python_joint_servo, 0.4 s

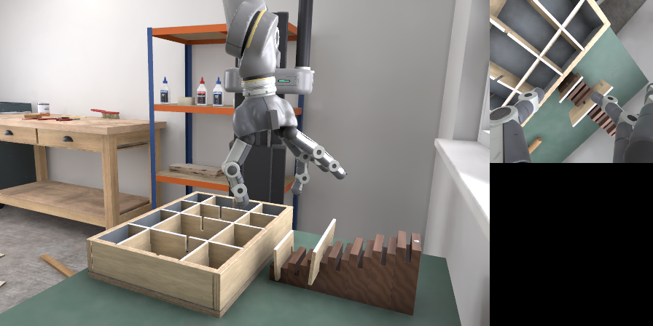R joints 11 60 23 81 -28 53 -113, 680 84 158, -6 17 -98, -34 92 18, 83, tips 0 -61 176, 30 125 157, 0 46 178, -30 124 157. Torso joints 914. Camera 1328 100 332, -98 -11 -19, -11 99 3
arm.servo_j([0.198, 1.042, 0.395, 1.411, -0.486, 0.934, -1.979])
arm.gripper.move(0.083)
arm.move_thumb(0.000, -0.061, 0.176)
arm.move_index(0.030, 0.125, 0.157)
arm.move_middle(0.000, 0.046, 0.178)
arm.move_ring(-0.030, 0.124, 0.157)
torso.move(0.914)

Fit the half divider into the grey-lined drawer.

arm.servo_j([0.128, 1.046, 0.364, 1.394, -0.391, 0.866, -1.702])
arm.gripper.move(0.052)
arm.move_thumb(0.000, -0.046, 0.176)
arm.move_middle(0.000, 0.027, 0.178)
